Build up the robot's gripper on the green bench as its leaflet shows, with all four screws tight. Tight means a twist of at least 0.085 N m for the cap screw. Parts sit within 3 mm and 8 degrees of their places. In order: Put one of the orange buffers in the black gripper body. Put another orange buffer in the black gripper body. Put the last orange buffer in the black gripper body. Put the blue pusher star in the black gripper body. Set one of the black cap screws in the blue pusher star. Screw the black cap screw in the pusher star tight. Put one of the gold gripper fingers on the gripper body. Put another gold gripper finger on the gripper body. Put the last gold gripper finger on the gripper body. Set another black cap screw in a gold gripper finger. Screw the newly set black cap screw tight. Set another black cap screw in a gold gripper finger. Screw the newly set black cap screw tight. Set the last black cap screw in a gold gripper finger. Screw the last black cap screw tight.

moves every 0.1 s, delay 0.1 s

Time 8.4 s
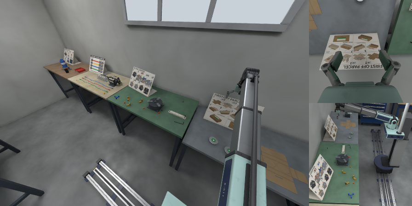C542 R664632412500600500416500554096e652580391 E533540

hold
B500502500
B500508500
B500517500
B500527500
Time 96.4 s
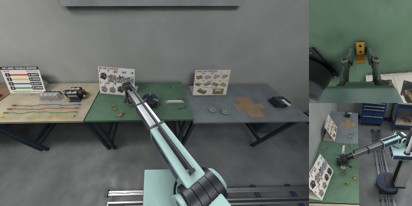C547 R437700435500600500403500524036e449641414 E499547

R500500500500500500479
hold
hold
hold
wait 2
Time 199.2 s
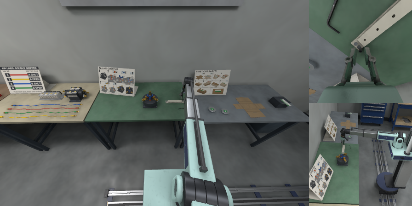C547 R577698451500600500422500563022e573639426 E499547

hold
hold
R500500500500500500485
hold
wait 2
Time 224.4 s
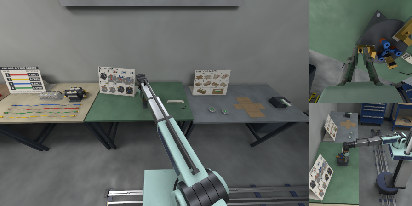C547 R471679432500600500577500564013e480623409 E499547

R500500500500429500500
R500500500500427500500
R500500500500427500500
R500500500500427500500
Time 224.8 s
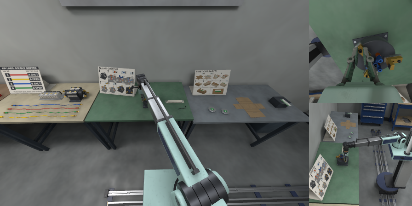C547 R471679432500600500503500600013e480623409 E499547

R500500500500427500500
R500500500500427500500
R500500500500427500500
R500500500500427500500
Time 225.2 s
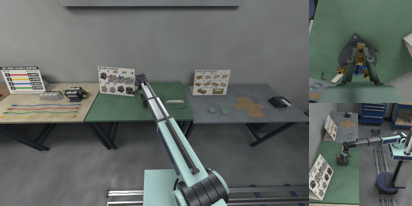C547 R471679432500600500419500558013e480623409 E499547

R500500500500427500500
R500500500500427500500
R500500500500427500500
R500500500500427500500
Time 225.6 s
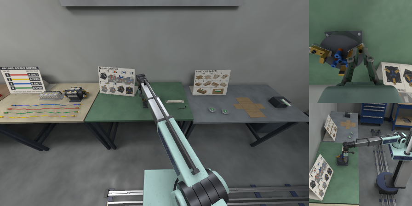C547 R471679432500600500401500486013e480623409 E499547

R500500500500427500500
R500500500500427500500
R500500500500428500500
R500500500500428500500
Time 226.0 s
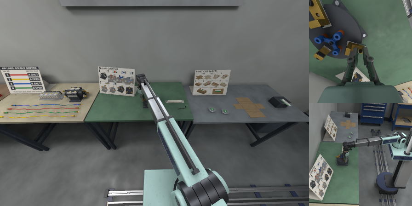C547 R471679432500600500457500410013e480623409 E499547

R500500500500427500500
R500500500501427500500
R500500500501427500500
R500500500500427500500
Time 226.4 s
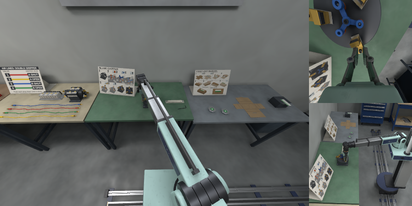C547 R471679433500600500531500405013e480623409 E499547

R500500500500431500500
R500500500500451500500
R500500500500475500494
hold
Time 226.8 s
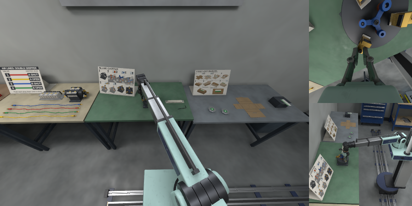C547 R470678432500600500586500449013e479621409 E499547

hold
R500500500500500500500
R500500500500504500500
R500500500500524500497
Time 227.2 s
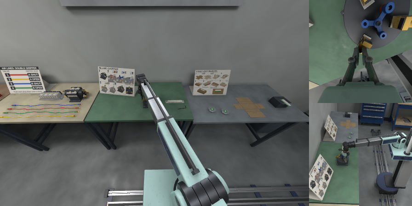C547 R471679433500600500588500452008e480623409 E499547

R500500500500548500500
R500500500500565500500
R500500500500571500500
R500500500500572500500
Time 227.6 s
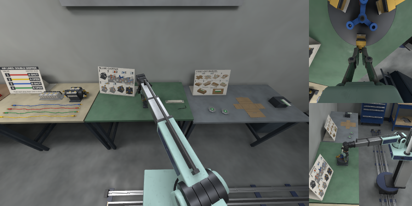C547 R471679432500600500541500409008e480623409 E499547

R500500500500573500500
R500500500500573500500
R500500500500573500500
R500500500500573500500
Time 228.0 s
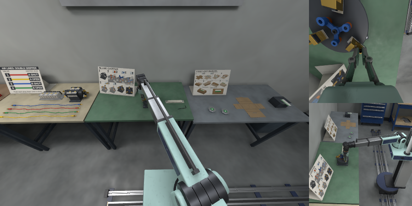C547 R471679433500600500456500410008e480623409 E499547

R500500500500573500500
R500500500500573500500
R500500500500573500500
R500500500500573500500
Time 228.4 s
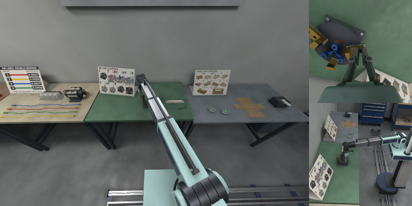C547 R471679433500600500406500465008e480623409 E499547

R500500500500573500500
R500500500500573500500
R500500500500573500500
R500500500500573500500
